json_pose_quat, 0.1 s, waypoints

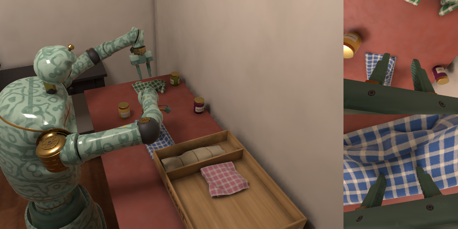R 508 -18 17, 1 -1 -100, 2 -100 1, 56. L 572 268 174, 9 -26 -96, 100 0 9, 40. Base. Camera 239 -1020 906, 28 75 -60, 93 -35 -1
{"right": {"position": [0.508, -0.018, 0.017], "rotation": [0.006, 1.000, 0.011, 0.006], "gripper": 0.056}, "left": {"position": [0.572, 0.268, 0.174], "rotation": [0.125, 0.706, 0.694, -0.061], "gripper": 0.040}, "base": [0.000, 0.000, 0.000]}

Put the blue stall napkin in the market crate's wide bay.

{"right": {"position": [0.508, -0.018, 0.010]}, "left": {"rotation": [0.119, 0.708, 0.694, -0.059]}}
